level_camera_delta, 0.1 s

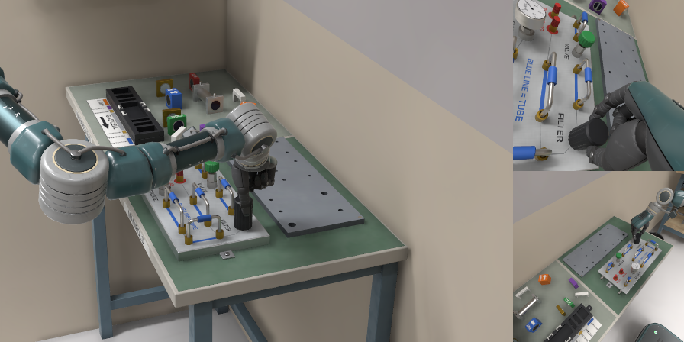R -4 780 1400, 0 100 -1, 9 1 100, 14, tips 10 26 124, 23 67 126, 7 44 67, -10 40 59, -21 40 54. Base. Camera 840, 1 45 89, 100 -2 0

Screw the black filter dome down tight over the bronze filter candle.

R500500500500546499486t512525492i497472489m500500497r500500499l500501498 B500500500
